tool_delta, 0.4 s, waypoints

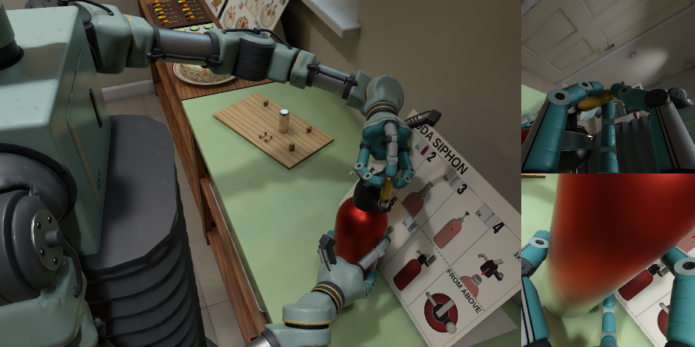R 209 750 554, 57 24 78, 81 0 -59, 110, tips 0 -77 146, 48 30 148, -47 29 148. L 213 520 540, -12 -1 -99, 1 -100 0, 14, tips 0 12 146, 13 -8 146, -15 -9 146. Base. Camera 850, 0 69 73, 100 0 0

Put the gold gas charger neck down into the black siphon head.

R501500500500501500485t499522504i501486500m502486499 L500501500500500500504t500503500i502498500m498499500 B500500500
